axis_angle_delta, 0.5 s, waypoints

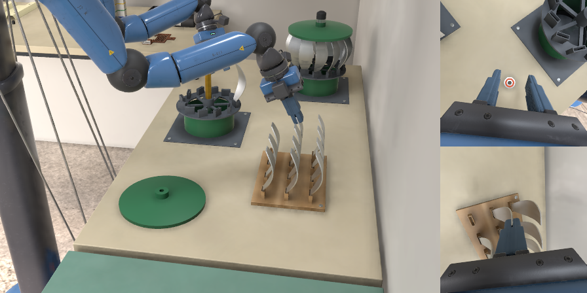R 648 -91 132, 43 -10 -90, 88 -19 44, 2. L 461 325 102, 25 -44 -86, -87 -50 1, 46. Base. Camera 424 -1307 750, 2 87 -50, 100 -3 -1

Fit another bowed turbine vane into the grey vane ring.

right position: 0.1 -0.1 1.7; gripper: 0.0
left position: 0.0 0.0 0.0
